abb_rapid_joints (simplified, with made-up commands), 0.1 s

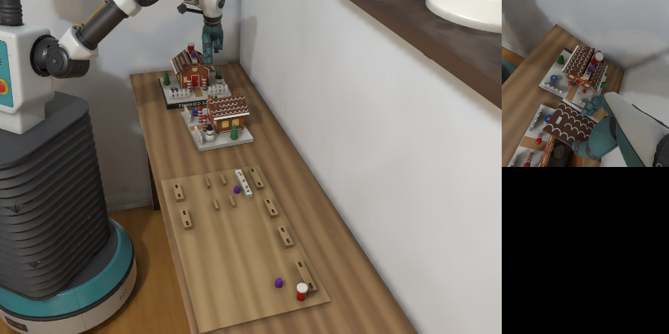R joints -10 140 94 145 -55 -31, 472 -445 211, -38 -22 -90, 77 46 -44, 53, tips 15 12 124, 23 75 125, 6 86 125, -10 43 56, -22 41 51. Torso joints 185. Base. Camera -960 -1179 955, 74 29 -60, 39 -92 3
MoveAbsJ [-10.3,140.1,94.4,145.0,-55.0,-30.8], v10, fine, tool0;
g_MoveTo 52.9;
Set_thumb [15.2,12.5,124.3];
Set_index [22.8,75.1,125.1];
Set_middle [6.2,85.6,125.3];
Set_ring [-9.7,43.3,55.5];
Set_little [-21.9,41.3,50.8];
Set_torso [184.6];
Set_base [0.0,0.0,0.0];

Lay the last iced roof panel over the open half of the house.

MoveAbsJ [-10.8,139.8,94.1,144.8,-55.4,-32.0], v20, fine, tool0;
g_MoveTo 38.3;
Set_thumb [15.8,22.5,123.4];
Set_index [23.3,75.6,124.8];
Set_middle [6.1,77.3,123.9];
Set_ring [-9.8,43.6,55.4];
Set_little [-21.5,41.3,50.8];
Set_base [-0.1,0.0,0.0];
